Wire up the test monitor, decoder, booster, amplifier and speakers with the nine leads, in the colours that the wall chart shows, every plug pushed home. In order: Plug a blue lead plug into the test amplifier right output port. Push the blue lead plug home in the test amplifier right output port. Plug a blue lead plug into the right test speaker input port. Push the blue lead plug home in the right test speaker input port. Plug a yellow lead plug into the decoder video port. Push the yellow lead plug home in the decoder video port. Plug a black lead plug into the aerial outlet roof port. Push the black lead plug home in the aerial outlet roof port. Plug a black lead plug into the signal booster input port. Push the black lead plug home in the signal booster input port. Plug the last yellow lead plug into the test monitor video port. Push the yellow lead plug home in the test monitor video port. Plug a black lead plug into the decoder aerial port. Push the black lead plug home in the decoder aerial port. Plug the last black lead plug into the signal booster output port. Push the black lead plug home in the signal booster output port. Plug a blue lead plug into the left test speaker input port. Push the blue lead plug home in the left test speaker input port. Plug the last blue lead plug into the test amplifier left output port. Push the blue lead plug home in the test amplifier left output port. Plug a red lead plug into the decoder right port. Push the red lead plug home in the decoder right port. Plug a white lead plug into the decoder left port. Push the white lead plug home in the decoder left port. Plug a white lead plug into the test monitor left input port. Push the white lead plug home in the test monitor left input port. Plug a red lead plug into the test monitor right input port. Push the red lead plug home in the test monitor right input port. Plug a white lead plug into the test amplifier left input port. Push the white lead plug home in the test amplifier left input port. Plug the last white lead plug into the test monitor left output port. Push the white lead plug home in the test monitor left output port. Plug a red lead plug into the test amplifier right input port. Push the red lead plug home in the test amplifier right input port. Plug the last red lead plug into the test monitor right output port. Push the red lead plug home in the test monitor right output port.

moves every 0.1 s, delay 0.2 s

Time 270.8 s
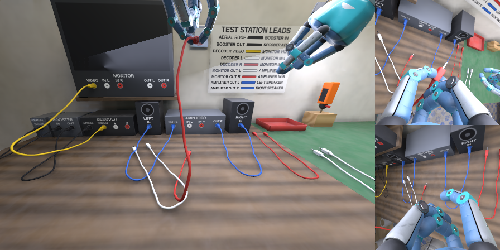C520 R562494330455575548551566445000t500517596i515500623m500484569r485500623e639454255 L507476318529577557534436569000t500483596i510500622m500516569r490500622e420438286 E500520

L490449488500502500500
L490449488500502500500
L490449488500502500500e495479484
L490449489500502500500
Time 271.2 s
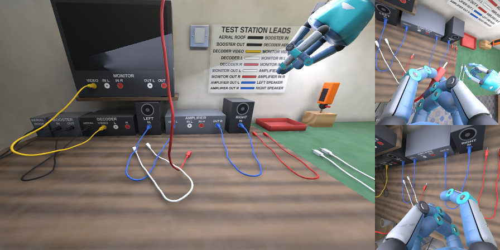C520 R562494330455575549551566445000t500517596i515500623m500484569r485500623e639454255 L503455313531577556536436567000t500483596i510500622m500517568r490500622e416429281 E500520

L490448488500502500500
L490449488500502501500
L490449489500502501500
Rm500500509 L491450489500502500500
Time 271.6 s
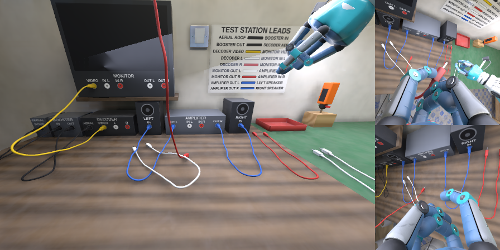C520 R562494330455575549551566445000t500517597i515500623m500483569r485500623e639454255 L499433308533577555538436566000t500483596i510500622m500516569r490500622e416421274 E500520

L491455489
L492462490501501500500
L494470493
L496475495
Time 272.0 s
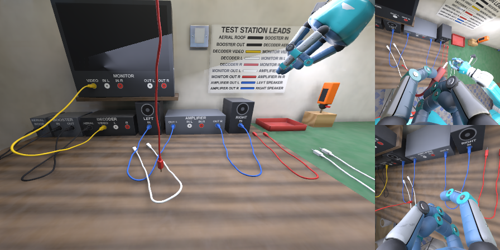C520 R562494330455575549551566445000t500517596i515500623m500484569r485500623e639454255 L495414304534577555540436565000t500483596i510500622m500516569r490500622e418415268 E500520

L496477495
L496479494
L498487496
L499495498
